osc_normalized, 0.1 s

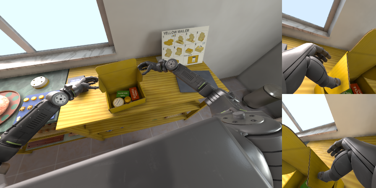R 560 -151 182, -8 90 -43, 100 8 -2, 53, tips 12 6 104, 17 72 105, 3 72 105, -10 73 102, -23 75 92. L 538 130 182, 4 -90 -44, -100 -6 2, 54, tips 12 -5 104, 18 -72 105, 3 -73 105, -10 -73 102, -23 -74 92. Base. Head -17 58. Camera 119 -20 632, 50 -15 -85, -29 -96 0

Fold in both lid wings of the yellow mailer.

[0.007, 0.047, 0.011, 0.000, 0.002, 0.033, -0.33, 0.000, 0.000, 0.000, 0.000, 0.000, 0.000, 0.000, 0.000, 0.000, 0.000, 0.000, 0.000, 0.000, 0.000, 0.000, 0.016, -0.042, 0.009, -0.001, 0.002, -0.030, -0.36, 0.000, 0.000, 0.000, 0.000, 0.000, 0.000, 0.000, 0.000, 0.000, 0.000, 0.000, 0.000, 0.000, 0.000, 0.000, 0.000, 0.000, 0.000, 0.000, 0.000]
